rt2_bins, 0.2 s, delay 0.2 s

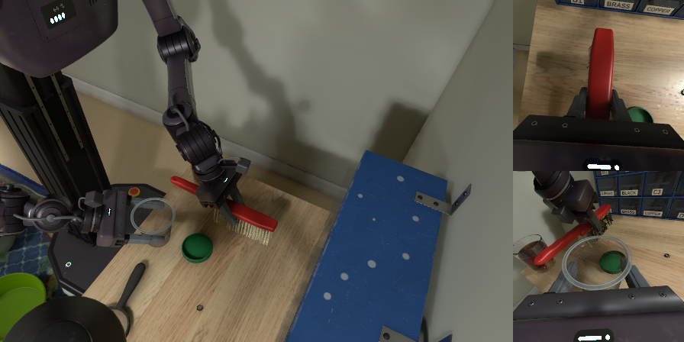R 375 -137 834, 73 56 -39, 57 -82 -10, 72. L 510 -20 814, 48 0 -88, 1 -100 1, 36. Camera 718 -450 1546, -23 60 -77, 90 44 7

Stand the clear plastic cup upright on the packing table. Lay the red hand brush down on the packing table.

0 128 128 125 128 128 128 95 128 128 123 128 128 128 195
